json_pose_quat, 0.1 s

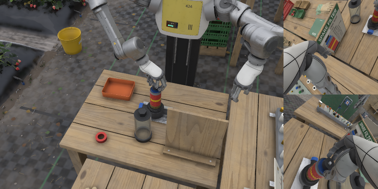R 550 -27 217, 0 0 -100, 26 97 0, 39, tips 14 23 134, 26 77 135, 7 78 135, -11 43 71. L 591 364 350, -33 22 -92, -80 44 40, 104, tips 9 10 133, 26 -112 135, 6 -113 135, -11 -43 72. Base. Camera 1483 216 1186, -65 -22 -73, -30 95 -2
{"right": {"position": [0.550, -0.027, 0.217], "rotation": [0.001, 0.130, 0.991, -0.002], "gripper": 0.039, "thumb": [0.014, 0.023, 0.134], "index": [0.026, 0.077, 0.135], "middle": [0.007, 0.078, 0.135], "ring": [-0.011, 0.043, 0.071]}, "left": {"position": [0.591, 0.364, 0.350], "rotation": [0.091, 0.495, -0.845, -0.181], "gripper": 0.104, "thumb": [0.009, 0.010, 0.133], "index": [0.026, -0.112, 0.135], "middle": [0.006, -0.113, 0.135], "ring": [-0.011, -0.043, 0.072]}, "base": [0.000, 0.000, 0.000]}

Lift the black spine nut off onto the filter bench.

{"right": {"position": [0.551, -0.026, 0.217], "rotation": [0.000, 0.122, 0.993, -0.002], "gripper": 0.028, "thumb": [0.015, 0.030, 0.135], "index": [0.026, 0.073, 0.135], "middle": [0.007, 0.073, 0.135], "ring": [-0.011, 0.044, 0.071]}}
